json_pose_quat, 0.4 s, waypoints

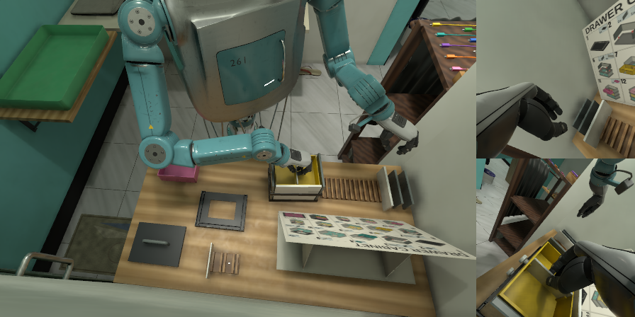R 363 44 125, 3 6 -100, 40 91 6, 0, tips 15 40 124, 21 54 125, 4 54 125. L 458 309 214, 17 19 -97, -77 -58 -25, 16, tips 15 -31 124, 21 -62 125, 4 -62 125. Base. Camera 635 -239 878, -46 14 -88, 40 91 -6
{"right": {"position": [0.363, 0.044, 0.125], "rotation": [0.009, 0.206, 0.978, 0.031], "gripper": 0.000, "thumb": [0.015, 0.040, 0.124], "index": [0.021, 0.054, 0.125], "middle": [0.004, 0.054, 0.125]}, "left": {"position": [0.458, 0.309, 0.214], "rotation": [0.122, -0.889, 0.440, -0.033], "gripper": 0.016, "thumb": [0.015, -0.031, 0.124], "index": [0.021, -0.062, 0.125], "middle": [0.004, -0.062, 0.125]}, "base": [0.000, 0.000, 0.000]}

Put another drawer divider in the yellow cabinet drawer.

{"right": {"position": [0.364, 0.043, 0.120], "thumb": [0.016, 0.044, 0.123], "index": [0.021, 0.050, 0.124], "middle": [0.004, 0.052, 0.125]}, "left": {"middle": [0.004, -0.063, 0.125]}}
